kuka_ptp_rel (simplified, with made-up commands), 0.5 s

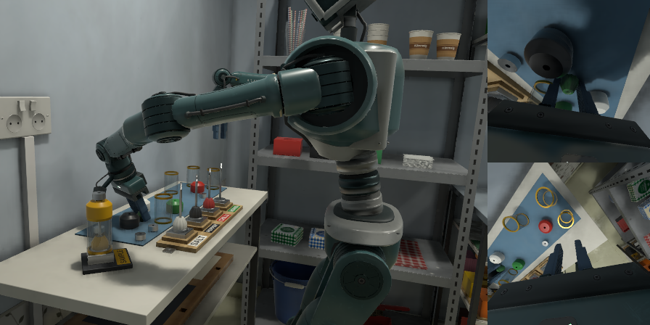R joints 95 64 -91 93 -87 93 -121, 473 -367 207, -1 0 -100, -49 -87 0, 24. L joints 76 14 -101 50 -65 69 -91, 540 52 21, -20 -36 -91, 87 -49 0, 33. Torso joints 461. Base. Camera -21 978 369, 28 -94 -18, -96 -29 5

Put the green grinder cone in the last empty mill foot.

R: PTP_REL {A1 0.02, A2 0.05, A3 0.01, A4 0.09, A5 0.00, A6 0.00, A7 0.04}
L: PTP_REL {A1 1.79, A2 1.22, A3 0.29, A4 2.67, A5 0.02, A6 0.84, A7 1.77}
L: GRIP(0.1)
